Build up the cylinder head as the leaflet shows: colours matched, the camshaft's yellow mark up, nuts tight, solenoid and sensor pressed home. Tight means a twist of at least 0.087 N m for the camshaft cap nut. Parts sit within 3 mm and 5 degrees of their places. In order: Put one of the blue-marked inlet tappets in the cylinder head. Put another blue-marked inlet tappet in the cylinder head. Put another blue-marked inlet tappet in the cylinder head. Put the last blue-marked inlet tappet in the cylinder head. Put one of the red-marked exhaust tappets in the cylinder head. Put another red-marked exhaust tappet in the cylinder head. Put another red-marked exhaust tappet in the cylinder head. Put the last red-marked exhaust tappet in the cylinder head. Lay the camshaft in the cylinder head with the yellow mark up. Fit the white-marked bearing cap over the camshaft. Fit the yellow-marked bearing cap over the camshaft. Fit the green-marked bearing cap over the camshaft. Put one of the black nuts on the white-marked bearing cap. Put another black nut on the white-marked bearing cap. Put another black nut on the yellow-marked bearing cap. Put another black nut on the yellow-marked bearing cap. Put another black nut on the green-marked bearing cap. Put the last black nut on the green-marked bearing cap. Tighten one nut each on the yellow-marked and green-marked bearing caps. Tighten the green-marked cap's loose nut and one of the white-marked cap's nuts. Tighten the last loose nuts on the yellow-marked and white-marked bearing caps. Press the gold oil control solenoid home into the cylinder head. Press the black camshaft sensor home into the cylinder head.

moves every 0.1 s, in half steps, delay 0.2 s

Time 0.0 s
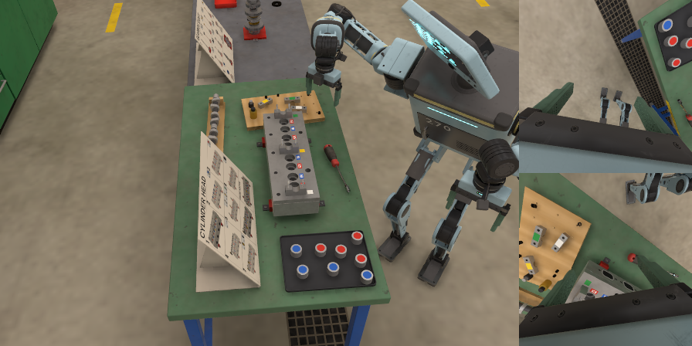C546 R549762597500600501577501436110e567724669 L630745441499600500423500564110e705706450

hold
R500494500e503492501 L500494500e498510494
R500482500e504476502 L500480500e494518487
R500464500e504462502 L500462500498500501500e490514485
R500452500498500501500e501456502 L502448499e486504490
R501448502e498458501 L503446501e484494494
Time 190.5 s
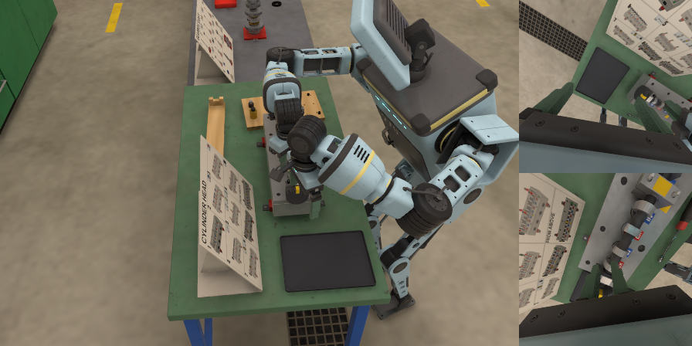C546 R512758508499600500574500568020e509716583 L519724442500600501464499593110e584703414

R488500626502512499500
R489500628502512499500e527500624
R491500626502512499500
R489500628502512499500
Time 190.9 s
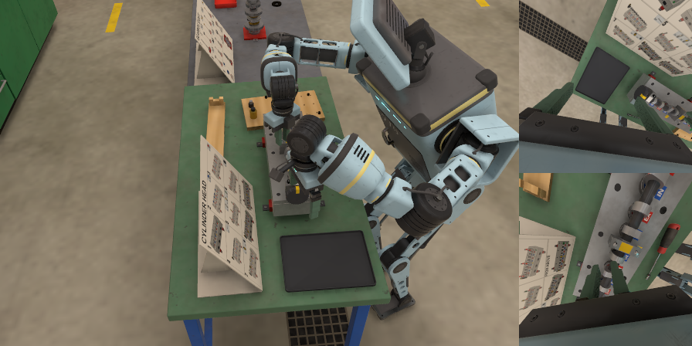C546 R509758535499600500578501562020e510718610 L519724443500600501464499593110e583703414

R488500626502512499500
R488502626502512499500
R488500626500512500500
R486498627500512500500
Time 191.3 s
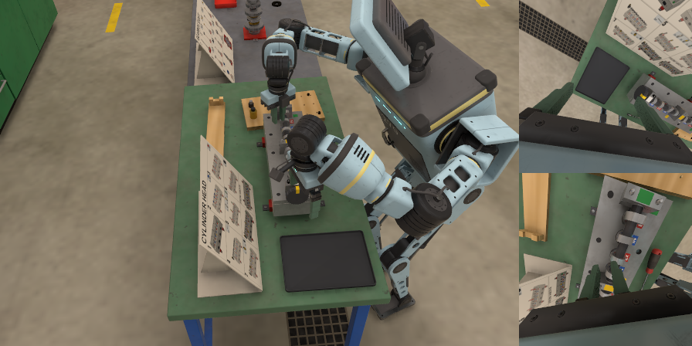C546 R506758565500600500584500554020e520718636 L519724443499600501464499593110e583703414

R488500626502512499500
R488500626502512499500
R489506616501512502500
R490518603501510502500
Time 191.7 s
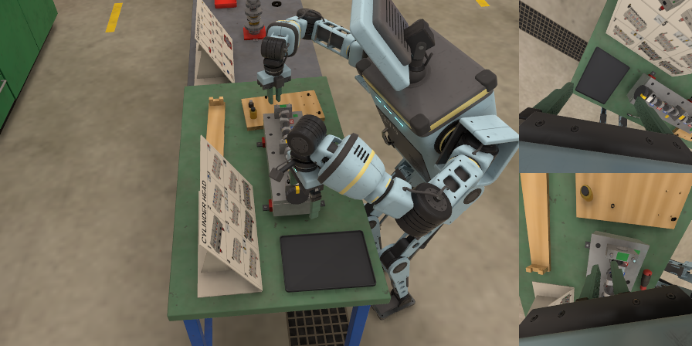C546 R504758592500600500589500546020e537720656 L519724443500600501464499593110e583703414

R493542587502510499500
R494574567502510499500
R496594544501510502500
R498600526501508502500
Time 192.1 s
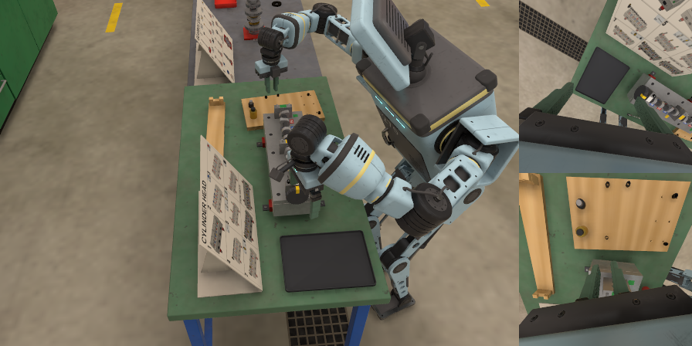C546 R502762611500600500592500540020e553721667 L519724443500600501464499593110e583703414

R501592512
R502576503
R502558499
R502538499
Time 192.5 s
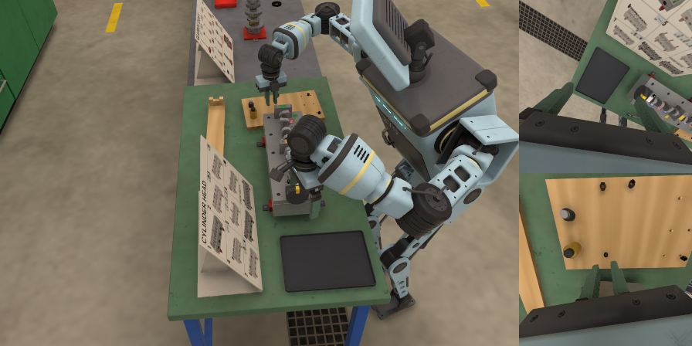C546 R501782618500600501594500535020e558722670 L519724443500600501464499593110e583703414

R500522500
R499510498
hold
R500502500
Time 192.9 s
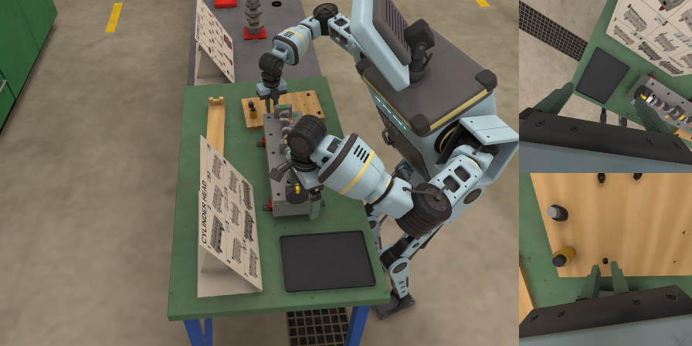C546 R502792618500600501594500535020e557723669 L519724443500600501464499593110e583703414

hold
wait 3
R501512502500504500500
R501524502500508500500
R501530502500508500500
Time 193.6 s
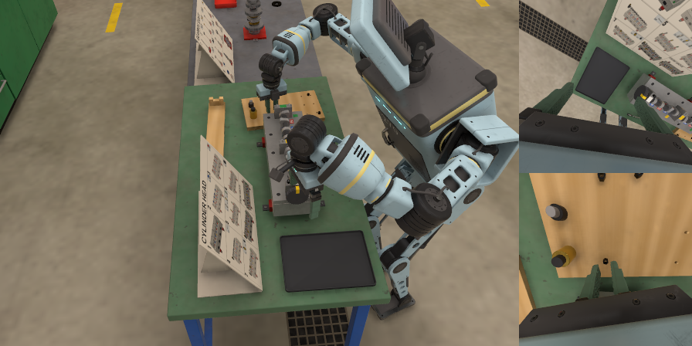C546 R502792618500600501594500535020e557723669 L519724443500600501464499593110e583703414

R498526501500508500500
R498520501
R500512500500502500500
hold
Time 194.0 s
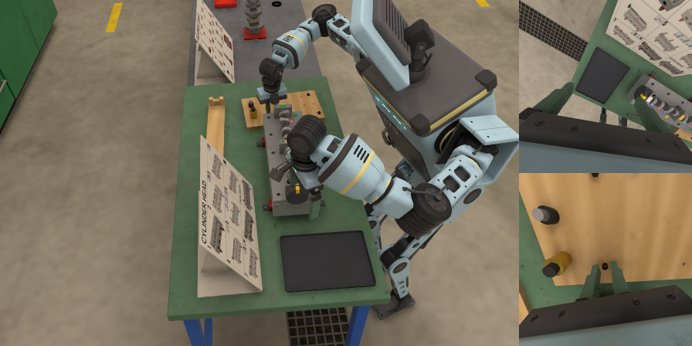C546 R502798618500600501596500529020e556724669 L519724443500600501464499593110e583703414

R500502500
hold
hold
R502500499500502500480
hold
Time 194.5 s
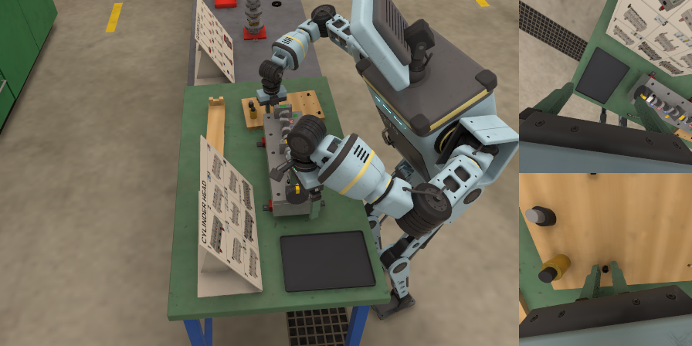C546 R501799618500600501596500528020e556724669 L519724443500600501464499593110e583703414

R500500500
hold
R500496500
R500480500
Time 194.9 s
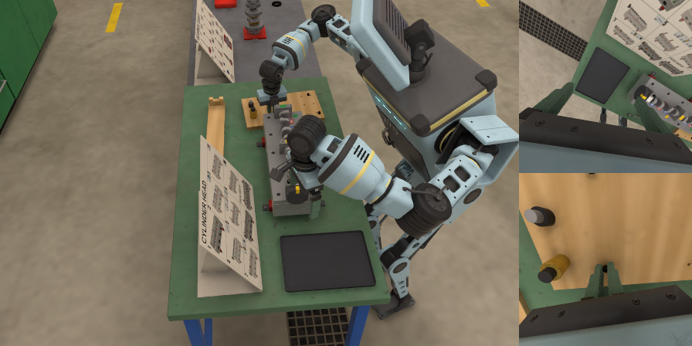C546 R502799618500600501596500528009e556724669 L519724443500600501464499593110e583703414

R500458500500498500500
R498428501500494500500
R497400499500490500500
R498380497500474500500
